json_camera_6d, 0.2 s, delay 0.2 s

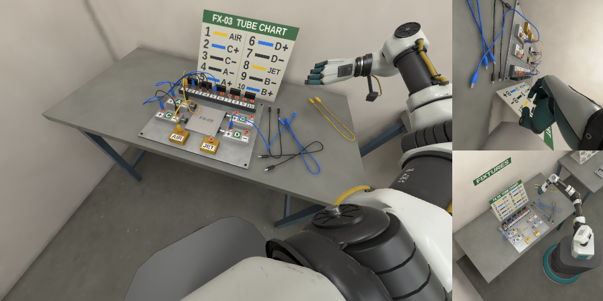R 334 -279 601, -37 -28 88, -91 32 -28, 11, tips 17 29 107, 17 65 108, 7 44 74, -10 40 66, -21 39 60. Base. Head -27 48. Camera 487, 7 -55 -84
{"arm": {"position": [0.334, -0.279, 0.601], "rotation": [0.199, 0.906, 0.374, -0.906, 0.315, -0.282], "gripper": 0.011, "thumb": [0.017, 0.029, 0.107], "index": [0.017, 0.065, 0.108], "middle": [0.007, 0.044, 0.074], "ring": [-0.010, 0.040, 0.066], "little": [-0.021, 0.039, 0.060]}, "base": [0.000, 0.000, 0.000], "head": [-0.469, 0.838]}

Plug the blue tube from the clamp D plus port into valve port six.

{"arm": {"position": [0.332, -0.280, 0.599], "rotation": [0.201, 0.906, 0.373, -0.906, 0.317, -0.280], "gripper": 0.012, "thumb": [0.017, 0.028, 0.106], "index": [0.017, 0.066, 0.108], "middle": [0.007, 0.044, 0.074], "ring": [-0.010, 0.040, 0.066], "little": [-0.021, 0.039, 0.060]}, "base": [0.057, 0.062, -0.111], "head": [-0.469, 0.838]}
